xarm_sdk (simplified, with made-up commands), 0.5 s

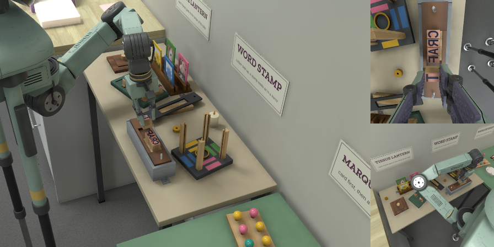R 427 -280 137, 10 -3 -99, -96 28 -11, 24. Base. Camera -216 -1160 990, 53 57 -63, 76 -64 5
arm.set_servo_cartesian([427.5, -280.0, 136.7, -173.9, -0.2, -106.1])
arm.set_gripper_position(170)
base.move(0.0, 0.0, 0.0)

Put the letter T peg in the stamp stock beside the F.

arm.set_servo_cartesian([427.4, -279.0, 110.5, -173.9, -0.2, -106.1])
arm.set_gripper_position(129)
